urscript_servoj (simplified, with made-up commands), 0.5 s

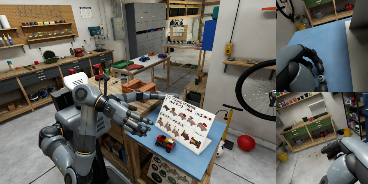R joints 78 17 -12 114 32 -114 101, 537 13 1358, 33 75 -57, 91 -41 -1, 96, tips 17 -13 122, 29 106 123, 6 107 125, -18 107 121. L joints -12 74 15 59 110 -55 -26, 413 729 827, 15 -31 -94, -95 -31 -5, 13, tips 17 -25 107, 26 -66 109, 6 -44 75, -13 -40 67. Torso joints 602. Base. Camera 832 -306 1687, -61 65 -46, 75 66 -7
right: servoj([1.3571, 0.2893, -0.2062, 1.9827, 0.5636, -1.9815, 1.7630])
right: rq_move(0)
right: set_thumb([0.017, -0.013, 0.122])
right: set_index([0.029, 0.106, 0.123])
right: set_middle([0.006, 0.107, 0.125])
right: set_ring([-0.018, 0.107, 0.121])
left: servoj([-0.2043, 1.2943, 0.2593, 1.0219, 1.9283, -0.9648, -0.4583])
left: rq_move(219)
left: set_thumb([0.017, -0.025, 0.107])
left: set_index([0.026, -0.066, 0.109])
left: set_middle([0.006, -0.044, 0.075])
left: set_ring([-0.013, -0.040, 0.067])
set_torso([0.602])
set_base([0.000, 0.000, 0.0000])

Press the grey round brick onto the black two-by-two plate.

right: set_index([0.029, 0.106, 0.124])
left: servoj([-0.2035, 1.2940, 0.2591, 1.0211, 1.9280, -0.9652, -0.4586])
left: rq_move(247)
left: set_thumb([0.017, -0.030, 0.107])
left: set_index([0.025, -0.056, 0.109])
left: set_middle([0.006, -0.043, 0.074])
set_base([0.000, 0.000, -0.0002])
